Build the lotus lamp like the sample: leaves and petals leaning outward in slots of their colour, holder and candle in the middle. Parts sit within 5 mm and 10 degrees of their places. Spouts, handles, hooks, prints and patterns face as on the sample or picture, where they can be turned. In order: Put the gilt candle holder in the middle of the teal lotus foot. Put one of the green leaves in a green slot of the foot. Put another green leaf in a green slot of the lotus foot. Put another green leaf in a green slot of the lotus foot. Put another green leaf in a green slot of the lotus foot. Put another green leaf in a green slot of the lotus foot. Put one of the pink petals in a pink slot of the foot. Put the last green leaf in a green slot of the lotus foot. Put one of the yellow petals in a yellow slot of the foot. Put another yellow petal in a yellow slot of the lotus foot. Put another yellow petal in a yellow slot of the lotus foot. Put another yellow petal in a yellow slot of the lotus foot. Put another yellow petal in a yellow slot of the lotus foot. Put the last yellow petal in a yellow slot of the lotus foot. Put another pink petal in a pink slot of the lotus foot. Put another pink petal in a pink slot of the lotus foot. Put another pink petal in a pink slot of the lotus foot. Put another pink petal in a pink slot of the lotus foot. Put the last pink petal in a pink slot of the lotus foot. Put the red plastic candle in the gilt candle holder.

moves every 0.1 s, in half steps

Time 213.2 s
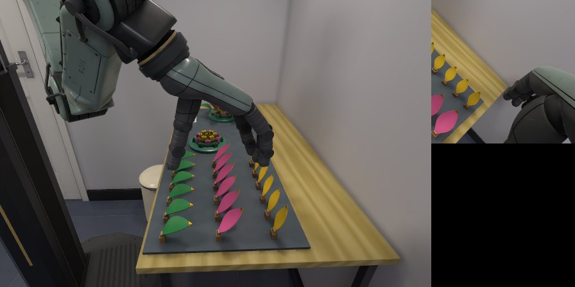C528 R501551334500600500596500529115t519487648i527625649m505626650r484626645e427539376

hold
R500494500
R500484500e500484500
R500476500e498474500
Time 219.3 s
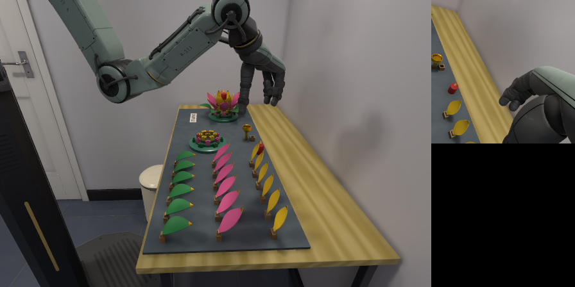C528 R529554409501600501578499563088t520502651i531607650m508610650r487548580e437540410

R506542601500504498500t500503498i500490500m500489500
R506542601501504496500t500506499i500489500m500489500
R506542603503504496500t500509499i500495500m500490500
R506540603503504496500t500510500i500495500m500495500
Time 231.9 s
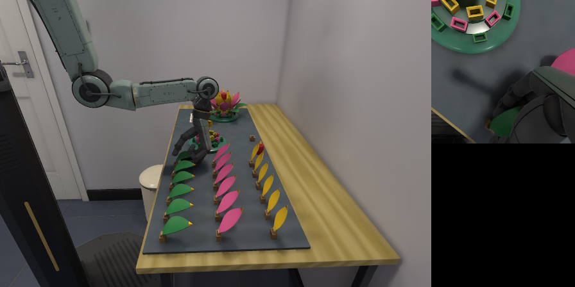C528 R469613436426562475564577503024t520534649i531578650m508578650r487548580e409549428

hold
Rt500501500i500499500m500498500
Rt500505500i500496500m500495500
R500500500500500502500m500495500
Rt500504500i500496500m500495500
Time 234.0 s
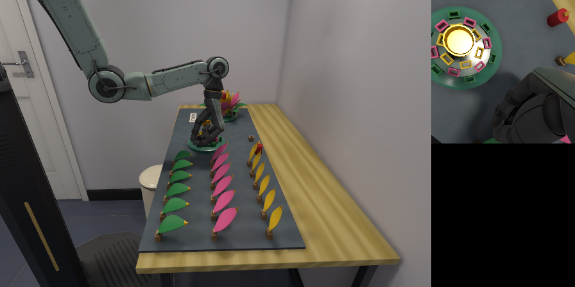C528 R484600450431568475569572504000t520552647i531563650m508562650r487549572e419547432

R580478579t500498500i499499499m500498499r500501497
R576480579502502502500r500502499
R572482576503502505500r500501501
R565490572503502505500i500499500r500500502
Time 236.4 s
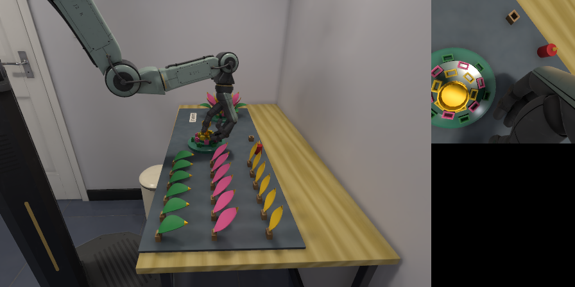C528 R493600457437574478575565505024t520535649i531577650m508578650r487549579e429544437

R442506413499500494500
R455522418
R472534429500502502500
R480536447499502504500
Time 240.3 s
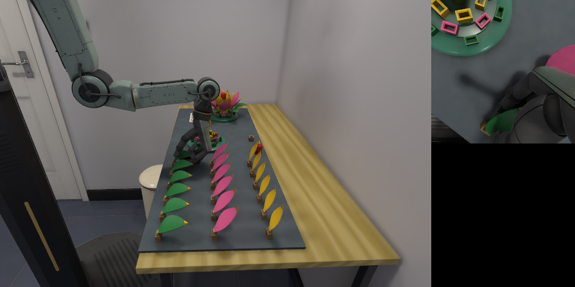C528 R469613436425563481563577503013t519539648i530571650m508571649r487549577e409549427

Ri500505500r500500503
Rm500502501r500500502
hold
R498500502r500500501
R495500503
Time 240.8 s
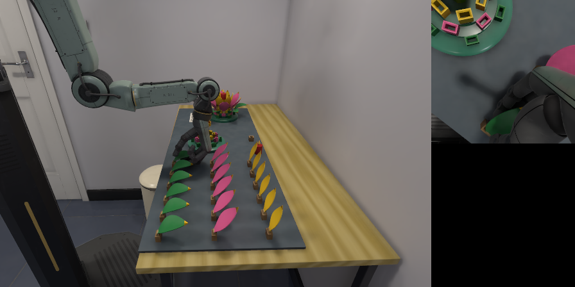C528 R469614436425563481563577503018t519537649i531574650m508575650r487549579e409549427

R493500503500502500500
R491502504
R491502504
R496500501
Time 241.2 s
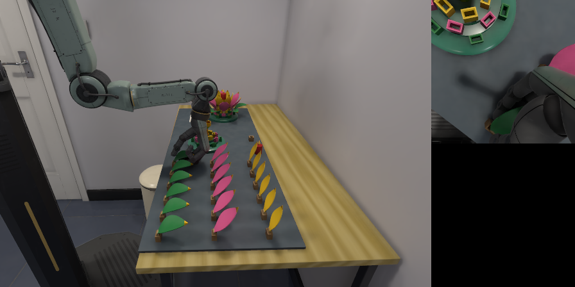C528 R467614437425563481564577503018t520537649i531574650m508575650r487549580e408549427

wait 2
Rt500501500m500499500
Rt500505500i500497500m500495500
Ri500496500m500495500
Rt500505500m500494500
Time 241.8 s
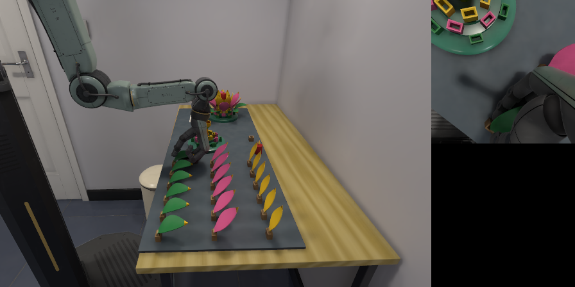C528 R467614437424563481563577503011t520541649i531572650m508571650r487549580e408549427

Rt500505500i500496500m500494500
Rt500504500i500496500m500494500
Rt500504500i500496500m500494499
Rt500505500i500496500
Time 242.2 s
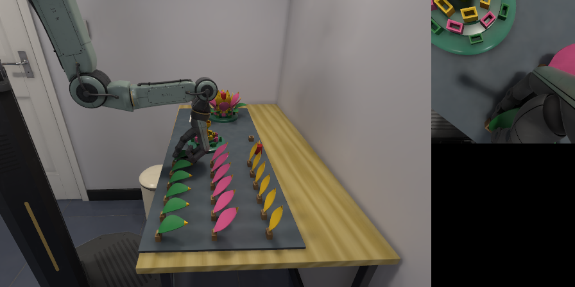C528 R467614437424563481563577503001t520546649i531567650m508564650r487549580e408549427

Rt500503500i500496500m500499499
Rt500499499i500496500
Rt500504499i500500499m500497499
Rt500508497i499499499m499495498r500500497
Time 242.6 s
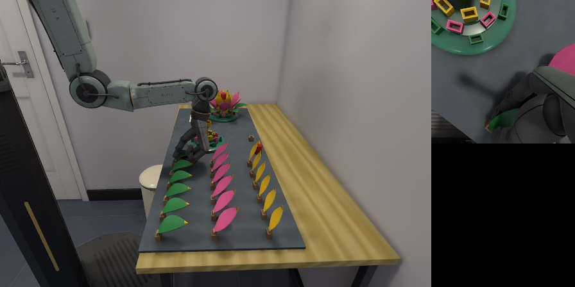C528 R467614437424563481563577503000t520546649i531564650m508564650r487549580e408549427

Rt500510497m499495498r500500496
Rt501508498
Ri500497499m500495498r500500497
Rr500500497
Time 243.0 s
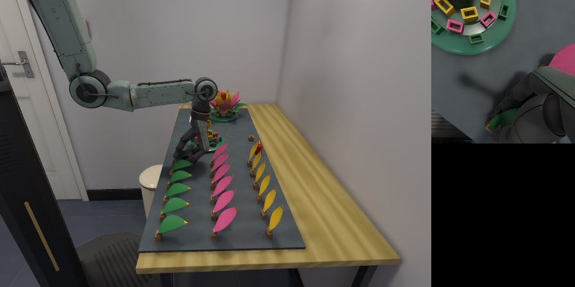C528 R467614437424563481563577503000t520548649i530565650m508564650r487549575e408549427

Rr500500497
Rt500504498i499498499r500501497
R500496500m499496498r500501497
R500490500
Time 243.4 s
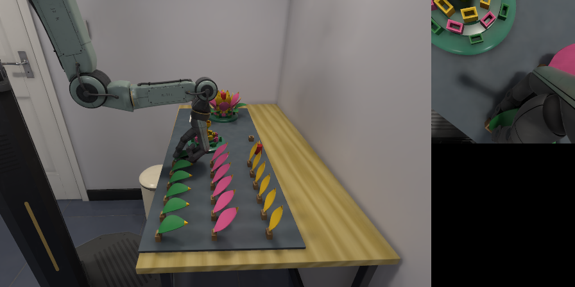C528 R467613437424563481563577503000t520548648i530565649m508564650r487550571e408549427

R500486500i500499500r500501499
R500488500
R500492500
Rt500506499i500498499m500496498
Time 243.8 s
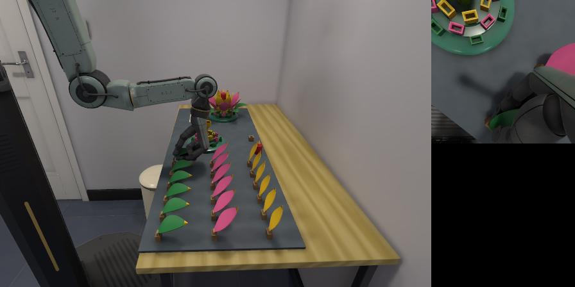C528 R467611437425563481564577503000t520548648i531565650m508564650r487550570e407549427

Rr500500499
R500498500t500507498i499497499m500495498
Rr500501498
R500486500
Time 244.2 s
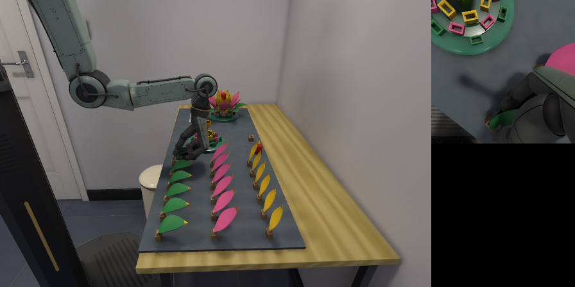C528 R467611437424563481563577503000t520548649i530565650m508564650r487551569e408549427

R502468500
R504462503500500498500
R509464508499500496500
R524470523500500492500
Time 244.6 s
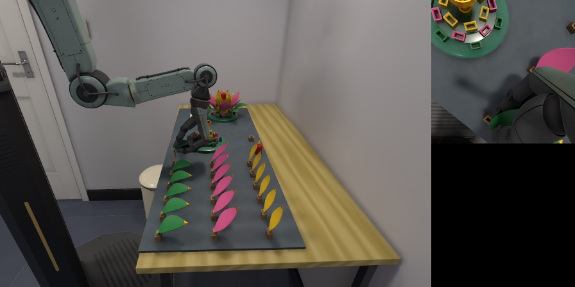C528 R469603438426565481566575503000t520548649i530565650m508563650r487551568e408549427

R545476542502500490500t500505498i500499499m500497498
R560480557501500494500r500500501
R570482567t500505499r500499501
R575484572t500505499
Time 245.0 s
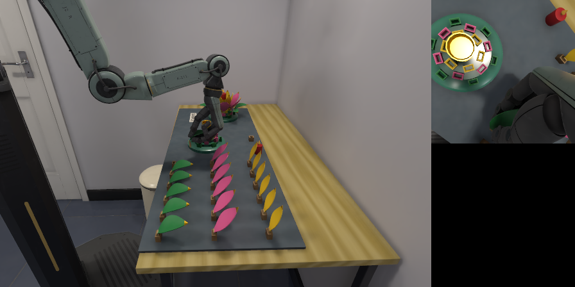C528 R482599451429568481568573503000t520548649i531565649m509563650r487551569e419547431

R577484575502502500500t500506498i500497499m499496498
R575486574502502502500t500507498
R573488574502502502500i499497499r500501499
R567496573502502502500
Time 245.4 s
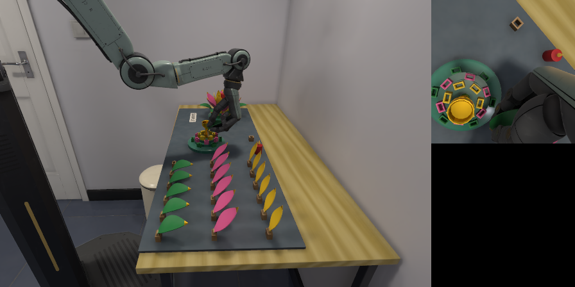C528 R499596468427566482566575503000t520548649i531565649m508563650r487551569e439539441

R561504572r500501499
R553516562502502500500
R543526551502502500500
R528532534
